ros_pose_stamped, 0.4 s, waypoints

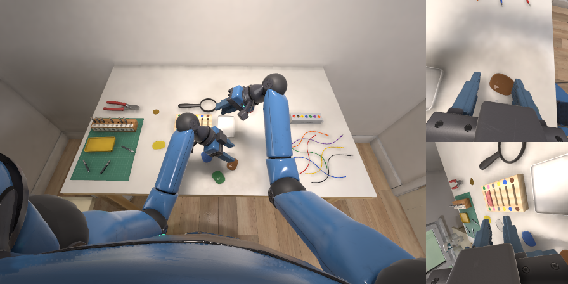R 600 57 961, 10 71 -70, 5 -70 -71, 22. L 469 2 864, 6 -65 -75, -99 -10 2, 54. Camera 98 11 1538, 52 8 -85, 16 -99 0
right_pose: {position: {x: 0.5996, y: 0.0571, z: 0.9611}, orientation: {x: -0.921, y: -0.003, z: -0.057, w: 0.385}}
right_gripper: {position: 0.0216}
left_pose: {position: {x: 0.4688, y: 0.0025, z: 0.8637}, orientation: {x: 0.698, y: -0.625, z: 0.256, w: 0.240}}
left_gripper: {position: 0.0539}

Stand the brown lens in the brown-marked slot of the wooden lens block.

right_pose: {position: {x: 0.5997, y: 0.0572, z: 0.9609}, orientation: {x: -0.921, y: -0.003, z: -0.057, w: 0.385}}
left_pose: {position: {x: 0.4513, y: -0.0128, z: 0.8431}, orientation: {x: 0.659, y: -0.685, z: 0.217, w: 0.223}}
left_gripper: {position: 0.0776}
